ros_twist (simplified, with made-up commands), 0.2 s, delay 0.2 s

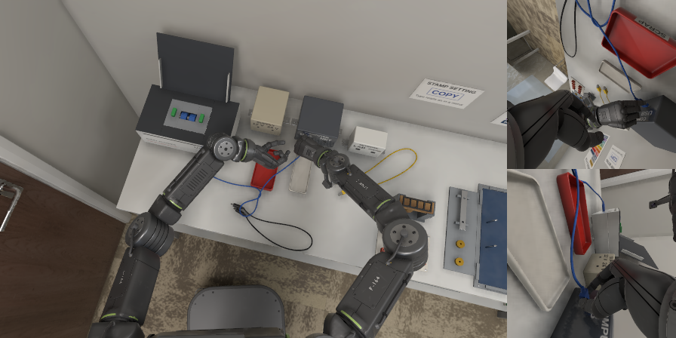R 659 -264 47, 66 -13 -74, 27 96 8, 5, tips 15 26 104, 14 49 106, 6 37 52, -8 36 47, -18 35 43. L 597 -185 172, 55 -81 -21, 78 41 47, 10, tips 13 -23 104, 13 -55 106, 5 -36 62, -8 -34 55, -18 -33 50. Base. Camera 218 -74 1159, 31 -2 -95, -4 -100 1

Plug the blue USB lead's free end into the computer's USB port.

right_twist: {linear: {x: 0.003, y: 0.000, z: 0.009}, angular: {x: 0.00, y: 0.00, z: 0.00}}
right_gripper: {position: 0.000}
right_thumb: {thumb_x: 0.000, thumb_y: 0.000, thumb_z: 0.000}
right_index: {index_x: 0.000, index_y: 0.000, index_z: 0.000}
right_middle: {middle_x: 0.000, middle_y: 0.000, middle_z: 0.000}
right_ring: {ring_x: 0.000, ring_y: 0.000, ring_z: 0.000}
right_little: {little_x: 0.000, little_y: 0.000, little_z: 0.000}
left_twist: {linear: {x: 0.000, y: 0.000, z: 0.000}, angular: {x: 0.00, y: 0.00, z: 0.00}}
left_gripper: {position: 0.010}
left_thumb: {thumb_x: 0.000, thumb_y: 0.000, thumb_z: 0.000}
left_index: {index_x: 0.000, index_y: 0.000, index_z: 0.000}
left_middle: {middle_x: 0.000, middle_y: 0.000, middle_z: 0.000}
left_ring: {ring_x: 0.000, ring_y: 0.000, ring_z: 0.000}
left_little: {little_x: 0.000, little_y: 0.000, little_z: 0.000}
cmd_vel: {linear: {x: 0.000, y: 0.000}, angular: {z: 0.00}}
